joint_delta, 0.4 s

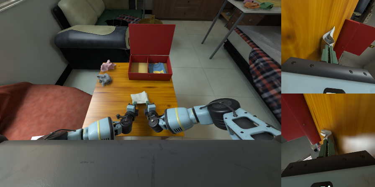R joints 87 18 -120 89 -21 -69 35, 520 -53 575, 87 17 -46, -47 1 -88, 4. L joints 60 22 -82 90 -36 -56 7, 514 41 579, 87 -19 -46, 47 0 89, 3. Torso joints 331. Base. Head 0 58. Camera 207 0 1217, 53 0 -85, 0 -100 0

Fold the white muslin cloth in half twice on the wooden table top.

R501506504524508483489515 L495505502524509482486513 B500500500
